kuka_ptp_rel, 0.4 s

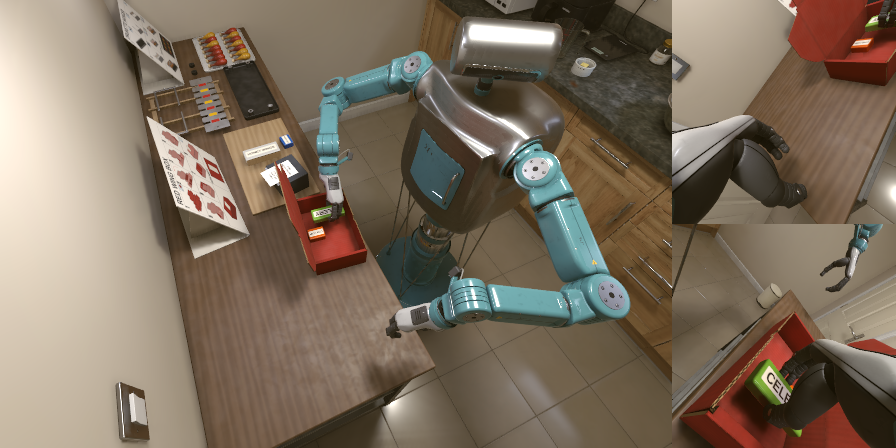R joints 53 46 -63 115 64 -58 -21, 433 -115 947, 20 -4 -98, 22 98 0, 41, tips 16 19 124, 21 74 125, 4 75 125. L joints 53 71 -42 108 78 -73 5, 463 361 1047, -13 6 -99, -90 42 14, 50, tips 15 -15 124, 21 -80 125, 4 -79 125. Torso joints 365. Base. Camera 746 509 1897, -26 -50 -83, -88 48 -1

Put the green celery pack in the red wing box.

R: PTP_REL {A1 -3.00, A2 -1.23, A3 -2.00, A4 -3.89, A5 -2.24, A6 3.96, A7 -2.66}
R: GRIP(26.2)
R: SET_thumb({thumb_x -0.8, thumb_y -6.4, thumb_z 1.3})
R: SET_index({index_x 0.2, index_y 4.6, index_z 1.0})
R: SET_middle({middle_x 0.0, middle_y 2.2, middle_z 0.8})
L: PTP_REL {A1 -0.03, A2 -0.03, A3 -0.02, A4 -0.07, A5 -0.02, A6 0.04, A7 -0.04}
L: GRIP(50.4)
